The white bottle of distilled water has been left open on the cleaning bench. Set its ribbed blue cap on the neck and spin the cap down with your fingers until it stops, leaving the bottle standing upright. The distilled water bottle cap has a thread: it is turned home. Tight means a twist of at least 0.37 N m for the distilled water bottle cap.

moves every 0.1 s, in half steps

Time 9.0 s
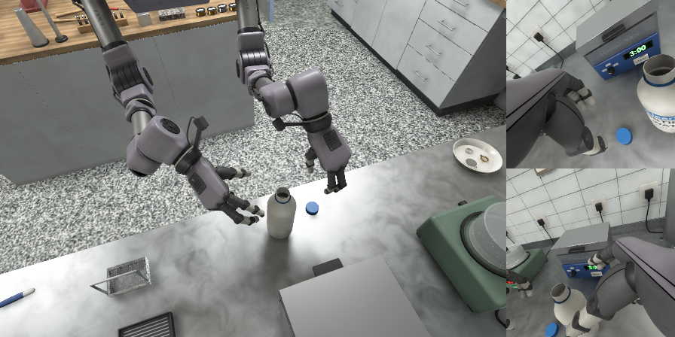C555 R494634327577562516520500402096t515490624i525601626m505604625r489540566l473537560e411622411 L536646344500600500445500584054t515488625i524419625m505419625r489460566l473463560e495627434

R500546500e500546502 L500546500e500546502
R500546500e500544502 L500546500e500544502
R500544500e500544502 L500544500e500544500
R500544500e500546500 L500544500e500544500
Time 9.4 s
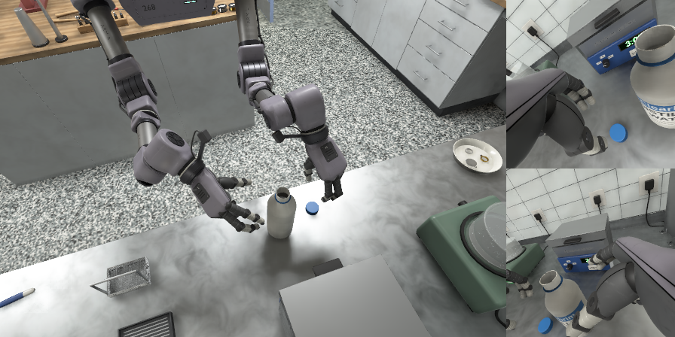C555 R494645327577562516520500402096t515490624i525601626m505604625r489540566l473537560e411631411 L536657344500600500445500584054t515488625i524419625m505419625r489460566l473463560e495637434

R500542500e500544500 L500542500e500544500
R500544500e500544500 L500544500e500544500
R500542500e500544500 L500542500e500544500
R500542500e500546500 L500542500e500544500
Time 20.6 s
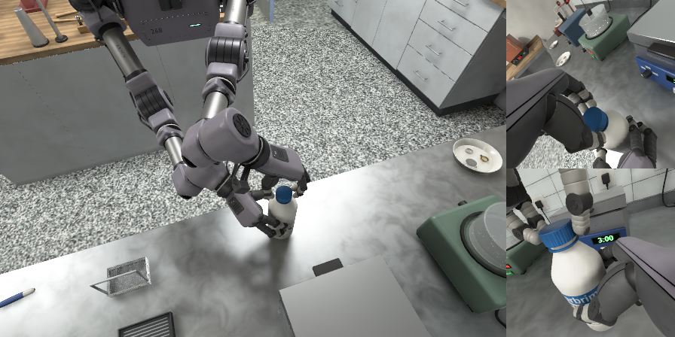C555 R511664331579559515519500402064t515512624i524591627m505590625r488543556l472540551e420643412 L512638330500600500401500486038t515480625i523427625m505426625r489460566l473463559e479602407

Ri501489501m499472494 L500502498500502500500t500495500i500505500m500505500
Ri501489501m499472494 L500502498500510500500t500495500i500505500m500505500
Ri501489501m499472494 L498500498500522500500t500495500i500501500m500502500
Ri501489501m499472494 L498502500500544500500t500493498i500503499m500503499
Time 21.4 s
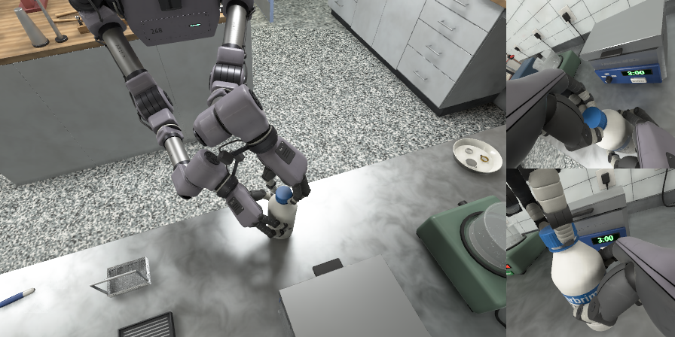C555 R511664331579559516519500402064t515512624i524591627m505590625r488543556l472540551e420643412 L512639330500600500413500549029t515473624i523430625m505430625r489460563l473462557e477626414

Ri501489501m499472494 L500500502500608500500r500500497l500500498
Ri501489501m499472494 L500500500500608500500l500500498
Ri501489501m499472494 L500502500500608500500r500500497l500500498
Ri501489501m499472494 L500502500500600500500
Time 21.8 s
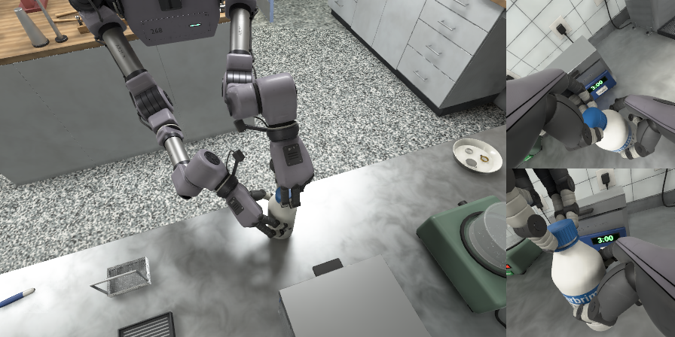C555 R511664331579559516519500402064t515512624i525591627m505590625r488543556l472540551e420643412 L512639330500600500472500596028t514474624i522431625m505430625r489460560l473462555e484633417

Ri501489501m499472494 L500500500500588502500t506461482r500499497l500499498
Ri501489501m499472494 L500500502500572502500
Ri502489501m499472495 L500502502500556502500
Ri502489501m499472495 L500502502500542502500t498461482m500518492r500499499l500499498
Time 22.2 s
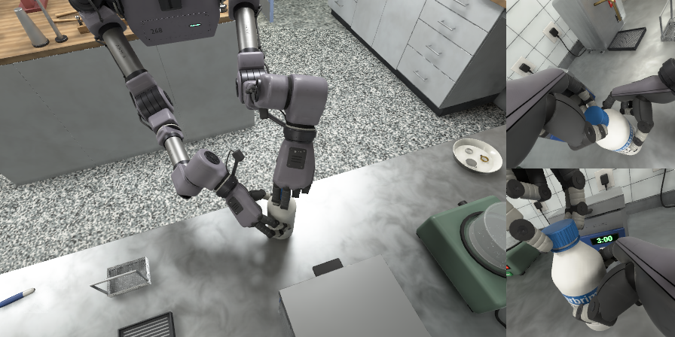C555 R511664330579559515518500402064t515512625i524591627m505590625r488543556l472540551e420644412 L512639330501600500528500596028t523473624i523430625m505432625r488459557l473461553e495632416

Ri502490501m499472495 L498502500500522502500
Ri502490501m499472495 Lt494462483i498523493r500499499
Ri502490501m499472495
Ri502490501m499472495
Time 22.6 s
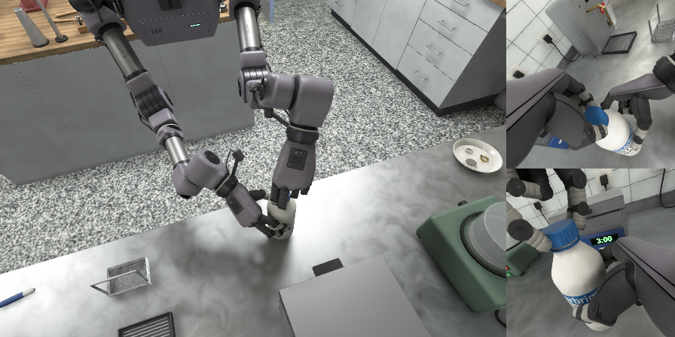C555 R511664330580559514518500402064t515512625i524591627m505590625r488543556l472540551e420644412 L512639330500600500533500595028t522474624i523430625m505432625r488458556l472461551e497631416

Ri502490501m499472495 L500502502500510500500
Rt502542488i502490501m499472495 L500502502500532500500t493462483r500499499l500499500
Ri502490501m499472495 L500502500502546500500
Ri502490501m499472495 L500502500500534500500t492462482
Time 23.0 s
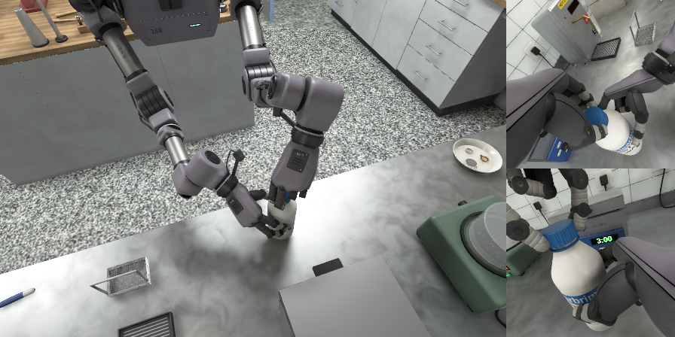C555 R511664330580559514518499402064t516512625i524591627m505590625r488543556l472540551e420644412 L512639330501600500551500586027t522473624i522431625m505432625r488457555l472460551e500628415

Ri502490501m499472495
Ri502490501m499472495 Lt491462483i499521493
Ri502490501m499472495
Rt501541488i502490501m499472495 Lt495473491i499514496m500512496
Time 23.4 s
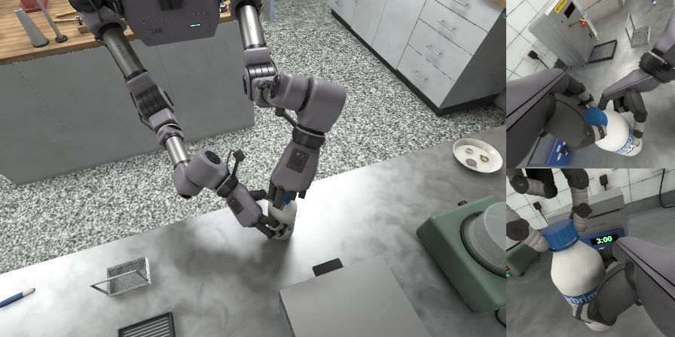C555 R511664330580559514517500402064t516512625i524591627m505590625r488543556l472540551e420644412 L512639330500600499552500586027t520473624i522431625m505431625r488457555l472460551e501628415

Ri502490501m499472495 L498500502502498500500t499494498i500503499m500503499
Ri502490501m499472495 L498500502502492500500t501500500i500499500m500501500
Ri502490501m499472495 L498502500500492500500t500501500m500499500
Ri502490501m499472495 L500502500500494500500i500499500
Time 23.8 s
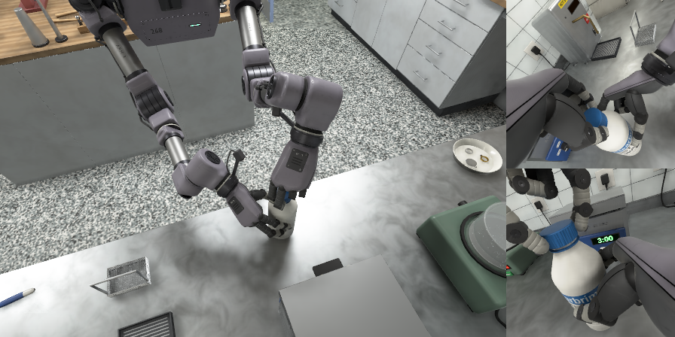C555 R511664331579559515519500402064t514512624i524591627m505590626r488543556l472540551e420644412 L512639330500600500547500588031t522476624i523430625m505430625r488457555l472460551e500628415

Ri502489501m499472495 L500500500500494500500t499500500m500499500
Rt501528495i502493501m499481498 L500494500t500502499i500496500m500496499
Rt500507500i500498500m500495500 L500478500t497508500i501493500m500492500r500502504l500501503
Rt500499500i500501500m500500501 L502462502t495512499i501490500m500489500r500503506l500501504
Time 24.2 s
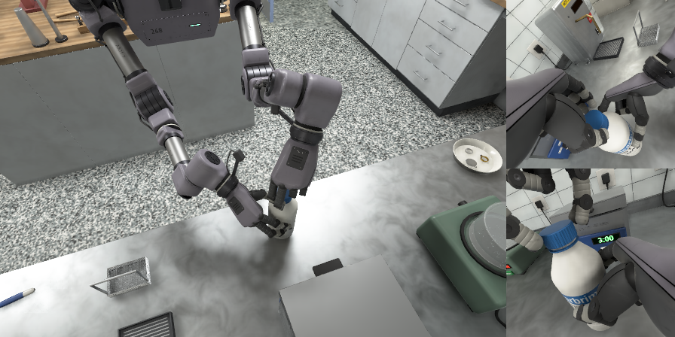C555 R511664331579559515519500402065t514511625i525592627m505591626r488543556l472540551e420643412 L512637330500600500545500589038t521479624i523426625m505426625r488457556l472460551e499628415

Rm500501500 L505452503t495512500i501489500m500489501r500502508l500501504
Rt500500499 L507456507t496510500i501489500m500489500l500501505
Ri500500501m500501500 L510456511t498509500i501490500m500490500r500500504
Rt500497500i500503500m500503500 L514460512i501494500m500494500r500500503l500501504
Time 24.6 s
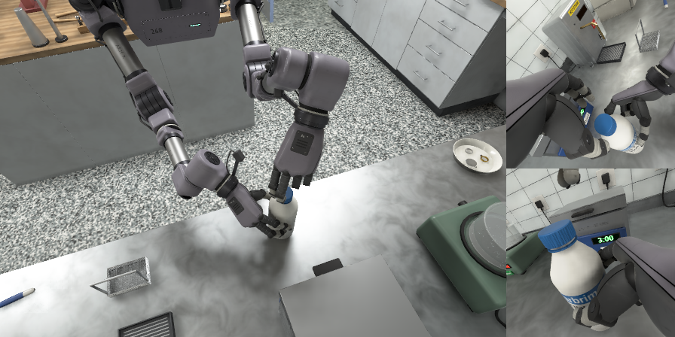C555 R511664331579559516519500402070t514509624i525595627m505593626r488543556l472540551e420643412 L514627332500600500545500589068t516494624i524411625m505411625r489460564l473462558e501623413

Rt500493500i501507499m500508500r500498504l500499503 L519460515i500498500m500498500
Rt501488500i501510497m500510499r500497506l501498505 L521464519i500501500
Rt501485500i501508497m500510499r500497507l501498506 L524468522i500501500
R492498499t501486499m500507499r500499505l500499505 L526472524
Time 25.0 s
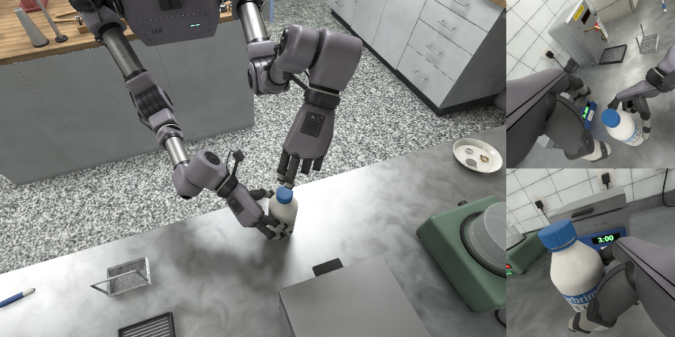C555 R511664331579559516519500402093t515495624i526602626m505604625r489540562l473538556e420643412 L518619336501600500545500589071t515496624i524411625m505410625r489460566l473462560e505621413

R466492493t500491499m500504500r500500504 L529476526
R443486489l500500502 L526482524
R431484487t500499500r500500502 L516492514
R431482487
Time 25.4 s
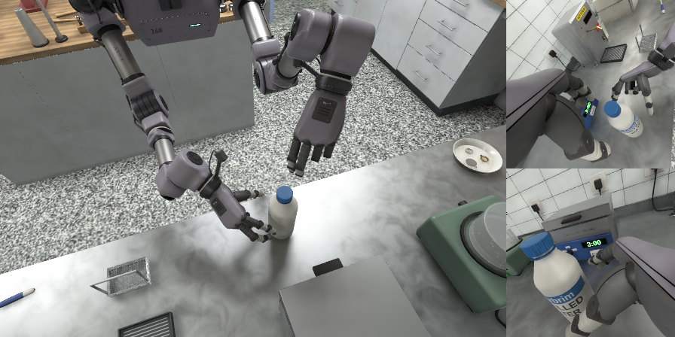C555 R500661328579559515519500402096t515489623i526602626m505606625r489540566l473538559e415647412 L523616340500600500545500589071t515496624i524411625m505410625r489460566l473462560e509621414

R433480487m500499500 L500500500
R433478489m500498500
R433476489
R442478489
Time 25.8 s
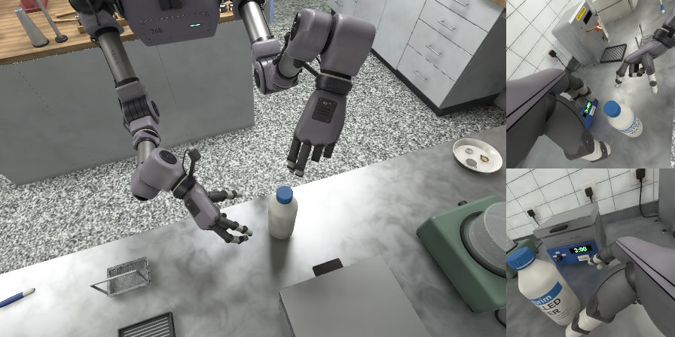C555 R487657326579559515519500402096t515489624i526602626m505605625r489540566l473538559e407651411 L523616340500600500545500589071t515496624i524411625m505410625r489460566l473462560e509620414

R468488493
R489496498
hold
R500500500
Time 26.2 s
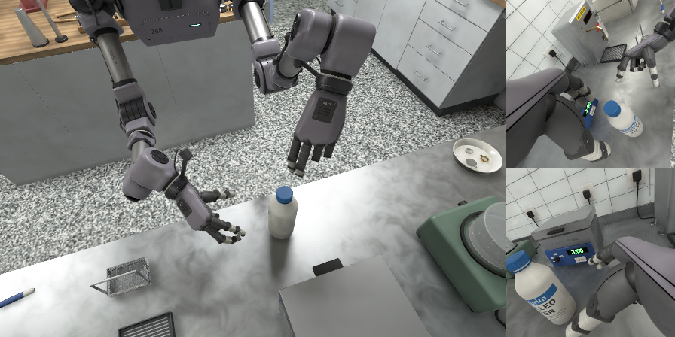C555 R483655325579559516519500402096t515489624i526602626m505605625r489540566l473538559e404651410 L523616340500600500545500589071t515496624i524411625m505410625r489460566l473462560e509620414

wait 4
Ri500503499
hold
Ri500502499
hold
hold
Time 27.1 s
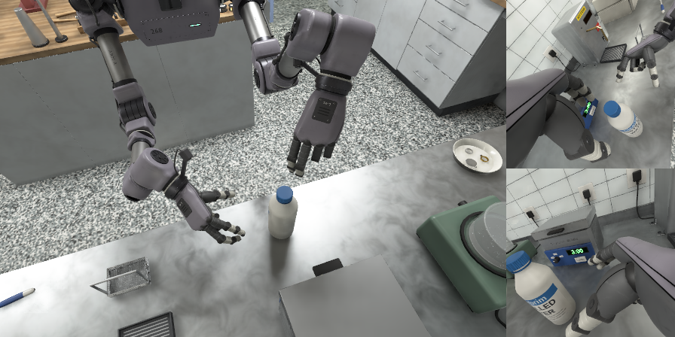C555 R483655325579559516519500402096t515489624i525600626m505605625r489540566l473538559e404651410 L523616340500600500545500589071t515496624i524411625m505410625r489460566l473462560e509620414

hold
hold
hold
hold
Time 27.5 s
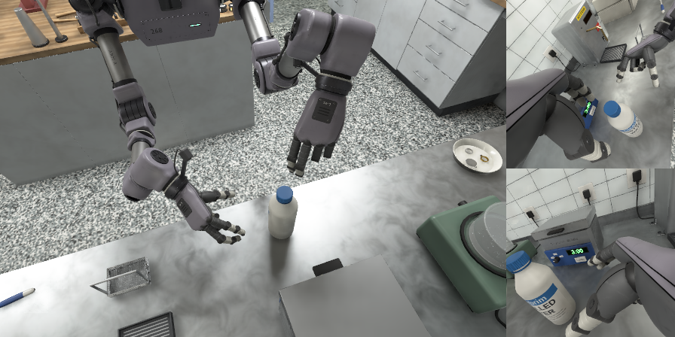C555 R483655325579559516519500402096t515489624i525599626m505605625r489540566l473538559e404651410 L523616340500600500545500589071t515496624i524411625m505410625r489460566l473462560e509620414

done
